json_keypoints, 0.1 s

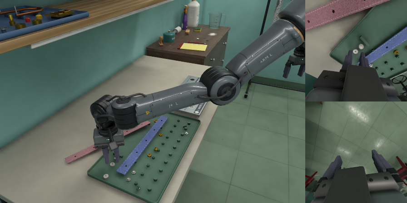R 527 -268 46, 0 0 -100, 0 -100 0, 94. L 95 846 41, 0 0 -100, -8 -100 0, 25. Base. Camera -503 835 627, 83 -19 -52, -23 -97 -1
{"right": {"points": [526.7, -268.1, 165.9, 526.7, -211.0, 46.0, 526.7, -325.0, 45.9]}, "left": {"points": [95.0, 846.0, 160.9, 93.6, 823.4, 41.0, 96.9, 867.8, 40.9]}, "base": [0.0, 0.0, 0.000]}

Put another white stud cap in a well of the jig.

{"right": {"points": [526.8, -268.3, 166.0, 526.8, -211.3, 46.0, 526.8, -325.3, 46.0]}, "left": {"points": [93.6, 846.7, 158.5, 92.1, 824.7, 38.5, 95.4, 869.1, 38.6]}}
